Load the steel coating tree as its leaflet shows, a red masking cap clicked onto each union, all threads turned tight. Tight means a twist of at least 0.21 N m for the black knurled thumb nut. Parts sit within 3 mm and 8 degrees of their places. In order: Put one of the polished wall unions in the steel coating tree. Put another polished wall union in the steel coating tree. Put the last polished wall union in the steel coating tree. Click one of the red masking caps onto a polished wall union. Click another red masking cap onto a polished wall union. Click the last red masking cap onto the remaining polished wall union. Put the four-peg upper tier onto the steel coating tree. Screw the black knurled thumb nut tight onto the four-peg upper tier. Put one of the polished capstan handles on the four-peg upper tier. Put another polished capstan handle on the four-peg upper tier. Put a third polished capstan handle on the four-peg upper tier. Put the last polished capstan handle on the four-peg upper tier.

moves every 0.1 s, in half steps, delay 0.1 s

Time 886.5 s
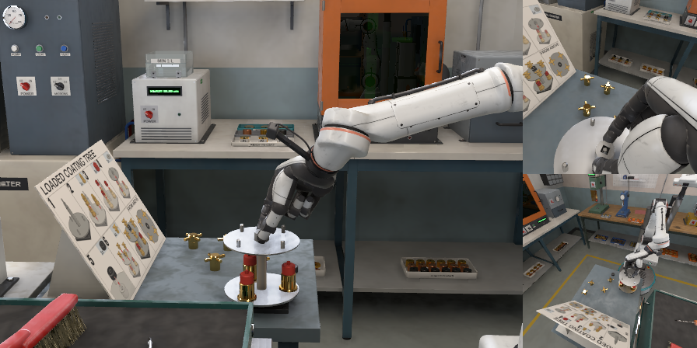C515 R496607546455589498496500600011t522543676i522588678m509563589r485560580l469560572e632535523

R502506501500498500500
R502506501500492500500
R503506503501486502500
R503502503501488502500
hold
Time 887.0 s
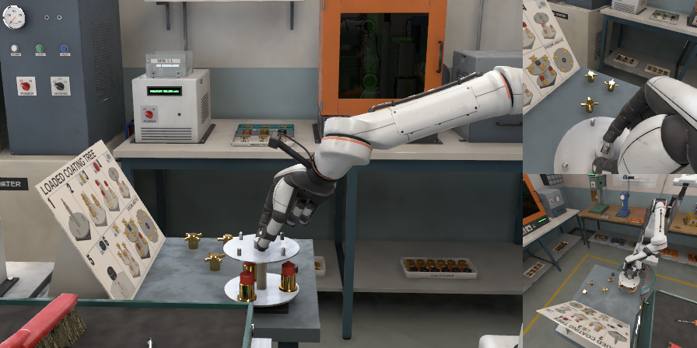C515 R496611546454589496490500600011t522543676i522588678m509563589r485560580l469560572e633535523

hold
R502500499t503523493i503478493r500501499
Rt501508498i501492498
R502498499t500499500i500501500r500499500
Rt500499500r500499500
R502496499t500498500i500501500
R502492501t500498500i500501500
